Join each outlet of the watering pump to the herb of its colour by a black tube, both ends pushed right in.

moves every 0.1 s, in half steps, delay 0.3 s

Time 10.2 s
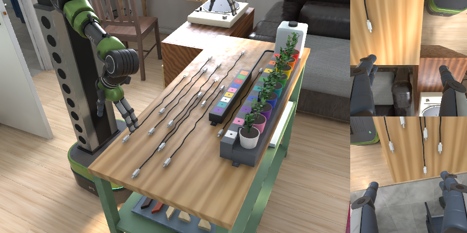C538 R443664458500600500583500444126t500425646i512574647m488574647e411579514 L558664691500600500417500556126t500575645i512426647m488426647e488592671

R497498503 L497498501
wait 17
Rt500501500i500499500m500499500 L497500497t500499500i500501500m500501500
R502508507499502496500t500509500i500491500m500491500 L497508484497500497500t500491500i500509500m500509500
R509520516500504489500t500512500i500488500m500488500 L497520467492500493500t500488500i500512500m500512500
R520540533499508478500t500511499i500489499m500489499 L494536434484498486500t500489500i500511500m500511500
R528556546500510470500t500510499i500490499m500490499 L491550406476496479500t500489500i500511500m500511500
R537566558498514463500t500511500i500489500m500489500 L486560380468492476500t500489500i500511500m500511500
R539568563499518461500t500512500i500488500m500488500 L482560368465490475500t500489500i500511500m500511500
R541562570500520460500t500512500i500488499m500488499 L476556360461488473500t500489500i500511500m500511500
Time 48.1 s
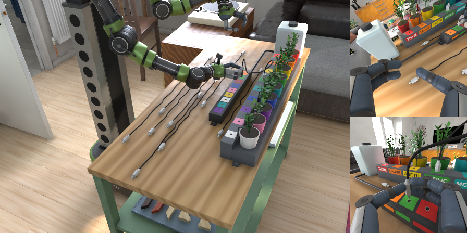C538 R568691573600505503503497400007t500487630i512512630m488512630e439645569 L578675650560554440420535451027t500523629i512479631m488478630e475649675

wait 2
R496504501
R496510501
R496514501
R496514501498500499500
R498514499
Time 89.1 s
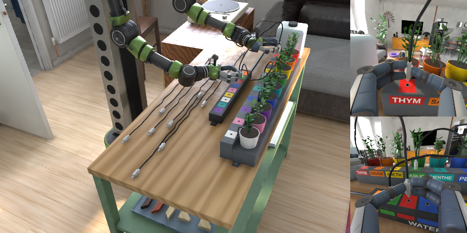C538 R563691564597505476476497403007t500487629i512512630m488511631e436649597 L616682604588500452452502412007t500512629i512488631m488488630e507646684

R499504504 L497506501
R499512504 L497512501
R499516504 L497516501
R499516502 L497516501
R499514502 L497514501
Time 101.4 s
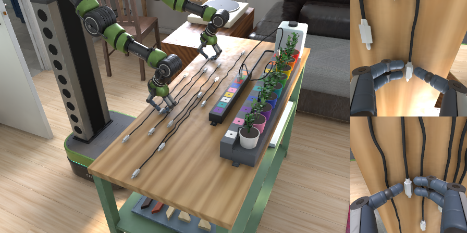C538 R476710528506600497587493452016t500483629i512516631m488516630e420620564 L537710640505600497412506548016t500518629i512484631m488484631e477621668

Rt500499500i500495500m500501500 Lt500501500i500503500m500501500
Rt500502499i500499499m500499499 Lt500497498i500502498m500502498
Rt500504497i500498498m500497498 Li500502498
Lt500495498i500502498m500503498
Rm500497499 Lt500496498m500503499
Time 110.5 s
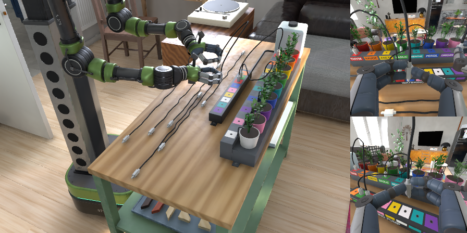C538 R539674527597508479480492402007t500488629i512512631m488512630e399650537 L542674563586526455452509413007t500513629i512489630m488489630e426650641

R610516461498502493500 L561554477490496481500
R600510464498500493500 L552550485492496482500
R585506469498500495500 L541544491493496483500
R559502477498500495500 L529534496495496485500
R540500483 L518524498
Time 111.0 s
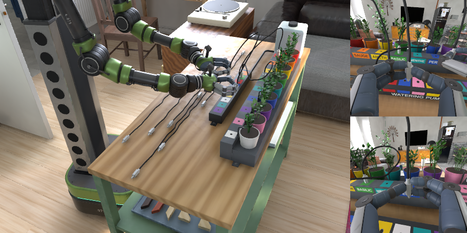C538 R557681520595506468469496405007t500488629i512512631m488512630e421646533 L553685556590513458457503410007t500513629i512489630m488489630e440647634

R520498490 L508512501
hold
hold
hold
hold
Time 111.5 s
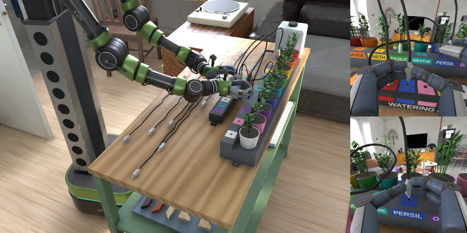C538 R568682516595503468468496405007t500488629i512512631m488512630e433641530 L558691556591505459459503409007t500513629i512489630m488489630e448645630

hold
hold
hold
hold
hold
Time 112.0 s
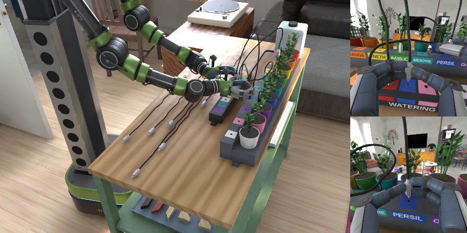C538 R568682516595503468468496405007t500488629i512512631m488512630e433641530 L558691556591505459459503409007t500513629i512489630m488489630e448645630

hold
R497504501 L497506501
R499510504 L497512501
R499514504 L497516501
R499514504 L499516502
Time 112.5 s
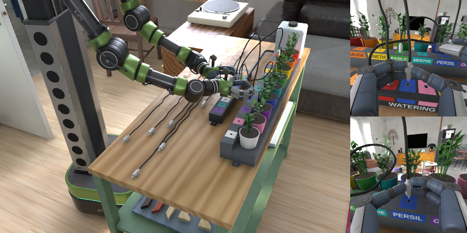C538 R568682516595503468468496405007t500488629i512512631m488512630e433641530 L558691556591505459459503409007t500513629i512489630m488489630e448645630

R499514502 L500514500
R497512501 L500512500
R497512501 L497510501
R496510501 L497510501
L497510501500500500500
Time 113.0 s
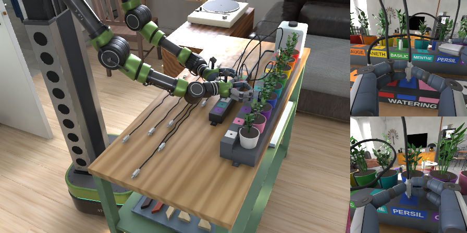C538 R568685516595503468468496405007t500488629i512512631m488512630e436640530 L558694556591505460459503409007t500513629i512489630m488489630e450644629

R498508499
hold
hold
hold
hold
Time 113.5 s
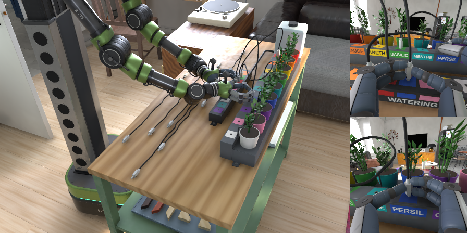C538 R568686516595502468468496405007t500488629i512512630m488512630e437639530 L558695556591504460460503409007t500513629i512489630m488489630e451643628

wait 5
Rt500509495i500489493m500492495 L497506501502500501500t500491496i500510494m500508496
R499504502501502503500t500516489i500485489m500487492 L497506501503500503500t500484490i500515490m500513492
R499506502t500520485i500481486m500483489 L498508499t500480485i500518487m500516489
R497508503t500519486 L497512501503500503500i500519487m500517489
R495514502499500502500t500517489m500482488 L496518501t500482488i500520486m500518488
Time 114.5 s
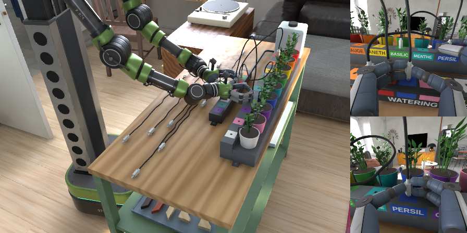C538 R568686516595502468468496405007t500488629i512512630m488512630e437639530 L558695556591505460460504409006t500513629i512489630m488489630e451643628

R493520502t500515491i500480485 L495522502t500484490
R493528502 L494528504501500503500m500518487
R493532502 L494532504
R491536501 L494536504
R491536501t500517487i500482489 L492538504t500482487i500519489m500518488
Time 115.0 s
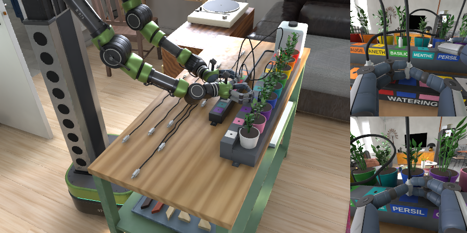C538 R568687516595503468468495405004t500491626i512512631m488512631e439638530 L558696555592506460460505409004t500510626i512488631m488488631e452643627

R491534501
hold
L494530506
hold
hold
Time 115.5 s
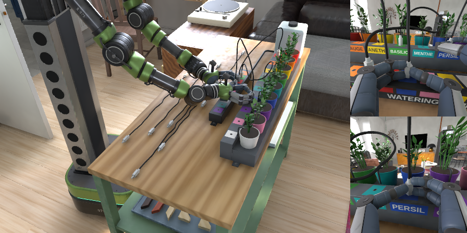C538 R568688516595502468468495405004t500491626i512512631m488512631e442636529 L558697555592505460460505408004t500510627i512488631m488488631e454642626

hold
hold
hold
hold
R494516500501500503500t500513491i500486492m500486492 L495514502501500503500t500486490i500515491m500514491
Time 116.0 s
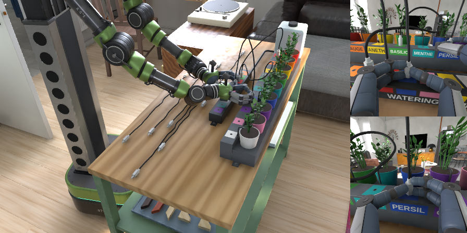C538 R568688516595502468468495405004t500491626i512512631m488512631e442636529 L558697555592505460460505408004t500510627i512488631m488488631e454642626

R497502501500500500500t500505497i500495497m500495497 L497502501500500500500t500495497i500505497m500505497
R498500499t500499500i500501500m500501500 L497500501t500501500i500499500m500499500
Rt500498500i500502500m500502500 Lt500502500i500498500m500498500
Rt500496500i500503500m500503500 Lt500504500i500497500m500497500
R496500501t500495500i500504499m500504500 L495500502t500504500i500496500m500495500
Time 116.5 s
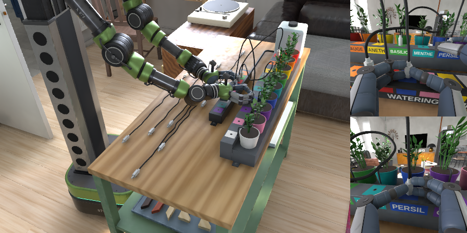C538 R569688516595502468468494405006t500490626i512514632m488514631e440638530 L558697555592505461460506408006t500511627i512487632m488487632e452643627

R488498504t500492502i500505499m500505500 L489498507t500508502i500495500m500493500
R478496509t500494503i500503499m500505500 L480496510t500506502i500496499m500493499
R462486516501498503500m500504500 L463486514501502503500t500504502i500498499m500494499
R447476523501498504500t500498502 L449472518502502505500i500500499
R428466529502498507500 L443454518503504510500m500499500
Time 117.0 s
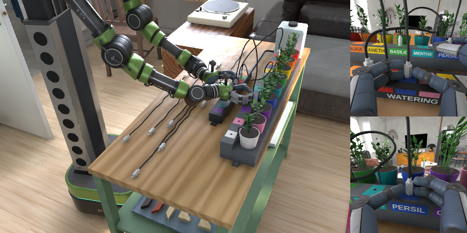C538 R567688517595502468468495405020t500482628i512519631m488519631e437639530 L557697556592506460460505408020t500519628i512481631m488481631e450644628

R412462532502500507500t500496500i500502500m500502499 L441442517505506515500t500503500i500497500m500499500
R399466534504502508500t500496500m500501500 L443434516508504520500
R392470534502500505500i500502500m500501500 L449434518510502520500t500503500i500498500
R398462523499494502500 L453434525512502519500
R411446506494486500500 L455436531515504516500
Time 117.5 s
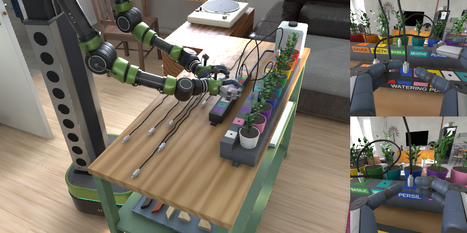C538 R552682523595508469469494405026t500478629i512521631m488521631e416648534 L546688558589515458457505410026t500522629i512479631m488478630e434649637

R426428476485472499500 L451442536519512511500
R435424449478462503500 L448452539525520507500
R430438424471456511500 L444466544530524504500
R418460409467456522500 L444476548533526503500
R404488402469460533500 L447486553534522506500
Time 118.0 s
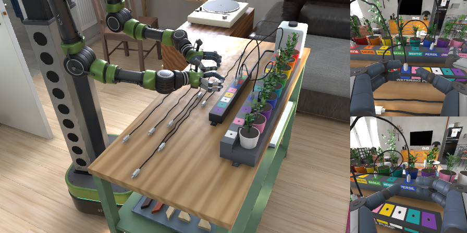C538 R537672522598507480481489402027t500477629i512521631m488521631e397650537 L537677564585527455451510413027t500523629i512479631m488478630e422650643

R391506401471468540500 L451490555533518508500
R383518405475476546500 L454496558533512508500
R381524411479484548500 L460496558531508509500
R382526419483490547500 L465500556527506508500
R388524428488494545500 L468500552525504507500
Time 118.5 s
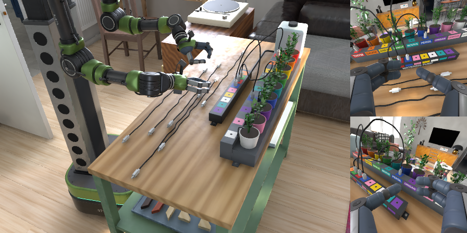C538 R519669504597525502510468406027t500477629i512521631m488521631e396650535 L527674573577541451439526425027t500523629i512479631m488478630e415650647

R406520443493496538500 L476500542519502507500
R428514459494498528500 L482500532515502505500
R458508476 L489498519
hold
R492500497
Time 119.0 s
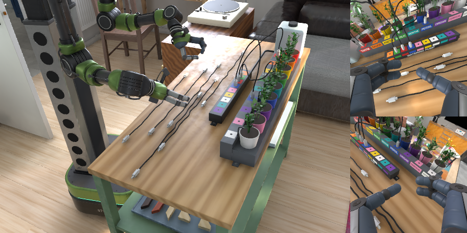C538 R499674490586551504524465409027t500477629i512521631m488521631e396650534 L521675583573552456435534432027t500523629i512479631m488478630e411650648

hold
R497498501
hold
B499500499
B493500495
B480501487
B466502477
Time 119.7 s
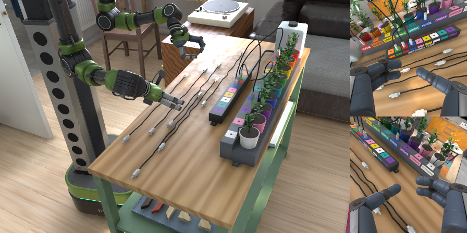C538 R496675488584553503526465410027t500477629i512521631m488521631e396650534 L520675584572554457434535433027t500523629i512479631m488478630e411650648

B453503469
L488494504 B445503463
R495496502500500500500 B439504459
B438504458
R506502500 B441504460
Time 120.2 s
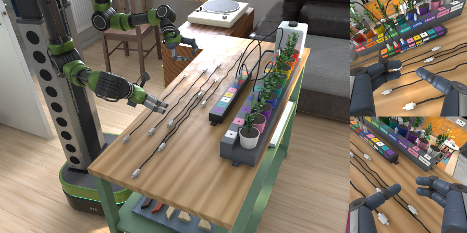C538 R473675485584554497519465408027t500477629i512521631m488521631e372650540 L504675578569554452429535438027t500523629i512479631m488478630e396650652

B447504464
B456503470
B468502478
B482501487
hold
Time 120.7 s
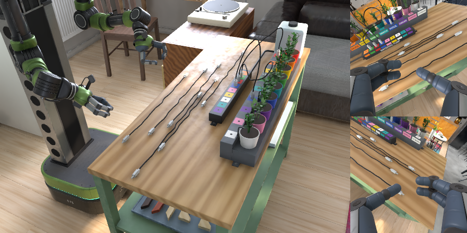C538 R427675485583554485505465406027t500477629i512521631m488521631e337650552 L470675572561554442421535449027t500523629i512479631m488478630e377650660

hold
hold
hold
hold
hold
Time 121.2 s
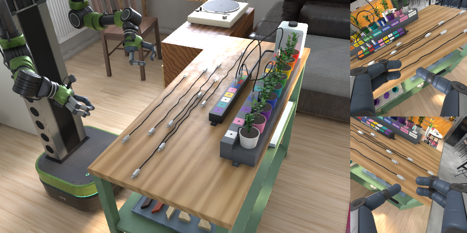C538 R417675485582554482503465406027t500477629i512521631m488521631e332650554 L464675571559554440420535451027t500523629i512479631m488478630e374650661

R503506503496496505500 L509506505506504496500 B500500500
R515522499492492512500 L526520505516508491500
R530540498485484524500 L551540512529516483500
R539556499477476534500 L570554519544524478500
R544562501470468542500 L585560530554530475500
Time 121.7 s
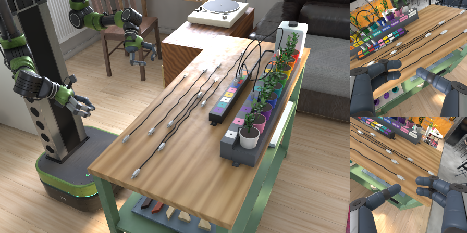C538 R417675485582554483504465407027t500477629i512521631m488521631e332650553 L464675572559554440420536453027t500523629i512479631m488478630e375650660

R548562502464464547500 L591560541561534477500
R552556502462462548500 L594556553564536482500
R554550503459460549500 L595550560566536488500
R556538503459460549500 L592542569568536493500
R556530503457458548500 L587534576566534498500
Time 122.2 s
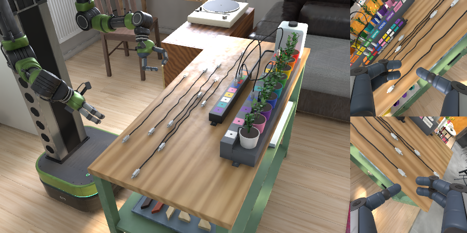C538 R425687485570570485530453417027t500477629i512521631m488521631e340649546 L479686577558563448421558482027t500523629i512479631m488478630e389650652

R556520505460460547500 L580526580564530506500
R551518506465464545500 L570522578559526513500
R540526506477472541500 L552526561548520519500
R528536504491480537500 L534536542538514524500
R516538504501488528500 L515536522526508522500
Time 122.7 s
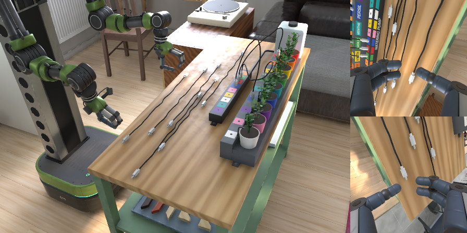C538 R436695485549585480566449445027t500477629i512521631m488521631e354645540 L496695591549581467423558528027t500523629i512479631m488478630e408646643

R506532502505494521500 L505530510517502519500
R499520502 L499518504
L497508501504500506500
hold
hold
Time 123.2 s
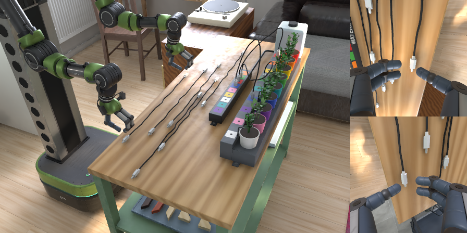C538 R441702486533592480581462456027t500477629i512521631m488521631e364641536 L502702598534592483419538545027t500523629i512479631m488478630e419641638

hold
hold
hold
R503512499509502512500 L503512499506500513500
R505522498515502522500 L505524498513498524500
R508532496523502532500 L508532496516498533500
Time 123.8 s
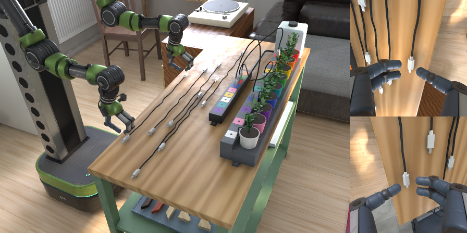C538 R440702486531593481582463456027t500477629i512521631m488521631e365641536 L502702598533593484419536545027t500523629i512479631m488478630e420640637

R508534496522500533500 L508532496517498536500
R505528498521500531500 L504528499516500531500
R500520500517500525500t500504500i500496500m500496500 L502520501514500526500t500496500i500504500m500504500
R495510502511500517500t500505500i500495500m500495500 L497512503508500518500i500505500m500505500
R495506502507500511500t500505500i500495500m500495500 L497504503507500511500t500496500i500505500
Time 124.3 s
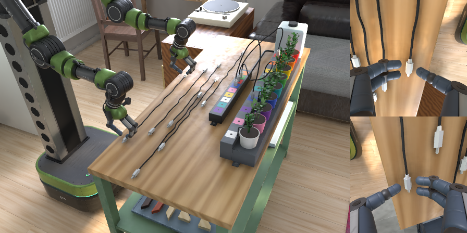C538 R442708485516598491586482452027t500477629i512521631m488521631e378630527 L503708598516598492414518547027t500523629i512479631m488478630e434630630

R495502502t500505500i500495500m500495500 Lt500496500i500505500m500505500
Rt500505500i500495500m500495500 L497500503501500503500t500496500i500505500m500505500
Rt500505500i500495500m500495500 L497498501t500496500i500505500m500505500
Rt500505500i500495500m500495500 L497498501t500496500i500505500m500505500
Rt500501499i500499499m500499499 Lt500496500i500505500m500505500
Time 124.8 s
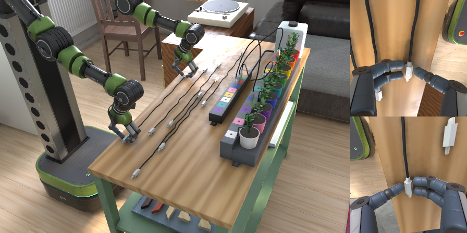C538 R441710485505600497587494452014t500484629i512515631m488515631e385623522 L503710598506600497412506548015t500517629i512485631m488484630e442623627

Rt500503497i500498498m500498498 Lt500499500i500501500m500501500
Lt500497498i500502498m500502498
Rt500504498i500497499m500496499
Lt500496498i500504498m500503499
Rm500497499
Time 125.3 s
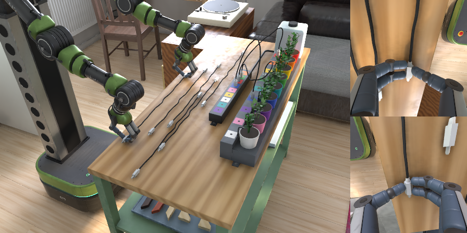C538 R441711485505600497587494452009t500486629i512513630m488513630e386623522 L503710598505600497412506548008t500514629i512489631m488488631e442622627

Ri500497499
Lt500496498
hold
Lt500495498i500505498m500504498
hold
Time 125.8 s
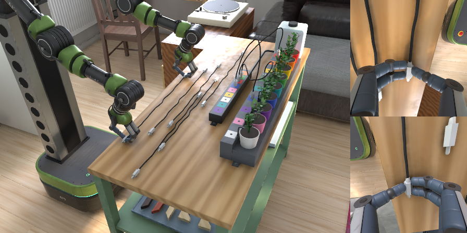C538 R441710485505600497587494452009t500487629i512512631m488512631e386623522 L503710598505600497412506548008t500514629i512489631m488488631e442622627

Lt500494497i500506497m500505498
hold
Lt500493496i500507496m500506497
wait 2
R497496501496500494500 L497496501498500495500t500492496i500508496m500507497
R499492502492500487500 L497490501492500487500
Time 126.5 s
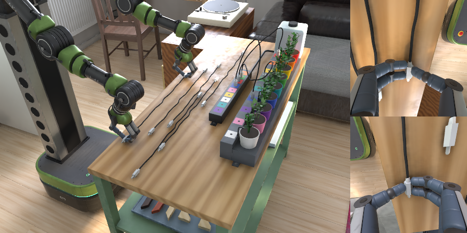C538 R441710485505600497587494452009t500487629i512512631m488512631e386623522 L503710598505600497412506548007t500513629i512489631m488489630e442622627

R497482503485500476500 L497480503486500474500
R495470507481500465500 L492470506481500465500
R491460518479506458500 L484460509475494463500
R492454533485514454500 L476454515469484468500
R498454552495524449500 L468452518459472477500
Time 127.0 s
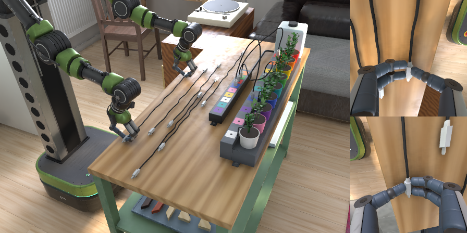C538 R442709485516598491586482452008t500487629i512512631m488512631e377632528 L503708598516598492414518547006t500512628i512489631m488489631e433632631

R503452569506532447500 L464452523450464486500
R504446584516538444500 L458446523443458492500
R498436593524540445500 L453436524441458498500
R491422601530540445500 L445422523441458500500
R482410602536538447500 L441410523441460500500
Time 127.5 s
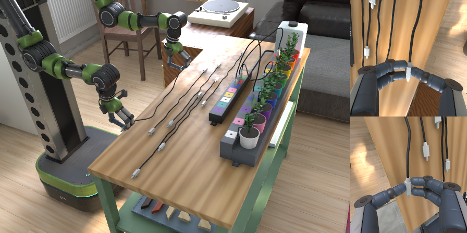C538 R442700495545588483567455441008t500487629i512512631m488512631e357645541 L498699601535589471412542522006t500512628i512489631m488489631e413644644

R477402600537534451500 L438404520442464501500
R473402594536530458500 L438404518447468500500
R474416578531522467500 L448418513458476500500
R480436556524514475500 L461438509470484500500
R488462534516508485500 L476462506483492500500
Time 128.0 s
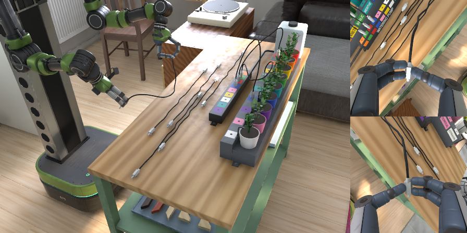C538 R440682515568572486532454417008t500487629i512512631m488512631e337650554 L487682604546573450412543481006t500512628i512489631m488489631e394650653

hold
L496492501
L497496501497500501500i500509494m500507495
R497498501 L497498501
hold
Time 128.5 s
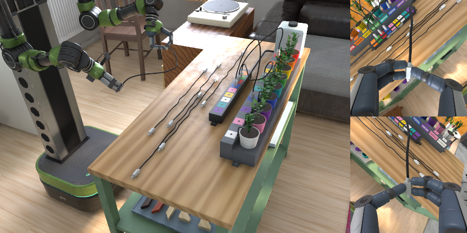C538 R438674522575566489521461410008t500487629i512512631m488512631e330650558 L482674605550566444413540469006t500512628i512489631m488489631e387650655

hold
Lt500493497
hold
hold
L500500500
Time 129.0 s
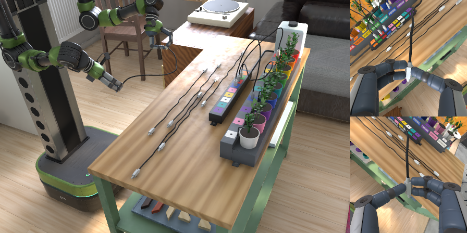C538 R438674522575566489521461410008t500487629i512512631m488512631e330650559 L482674605550566443413539469006t500512629i512489631m488489631e387650655

Rt500503500i500496498
hold
L498498499
hold
Rt500505497i500495497m500496498
hold
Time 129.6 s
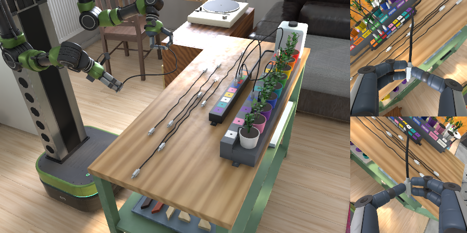C538 R438674522575566489521461410008t500487630i512512631m488512631e330650559 L483674605550566443413539469006t500513629i512489631m488489631e387650655

B503500500
Rt500506497i500494497m500495498 B510500500
L500500500 B522501500
Rt500507496i500493496m500494497 B533501499
B543502499
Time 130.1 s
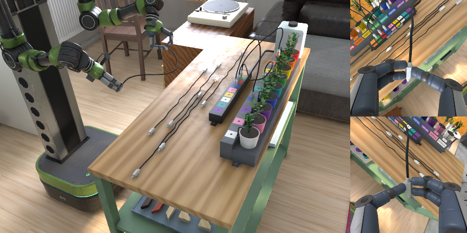C538 R438674522575566489521461411008t500487630i512512631m488512630e331650558 L483674605550566443413539469006t500513629i512489631m488489631e388650654

B550502499
Rt500508495i500492495m500493496 B555502500
B557502500
B557502499
B554501499
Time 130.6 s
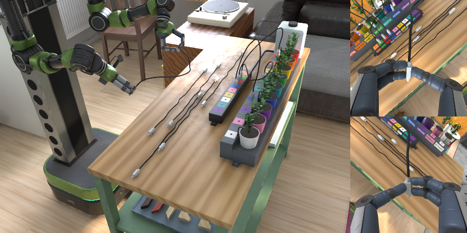C538 R460674511575566489521461410007t500488629i512512631m488512631e352650548 L505674594550566443413539469006t500513629i512489631m488489631e409650644

B548501499
Rt500507497 B540501500
B531501500
B521501500
hold
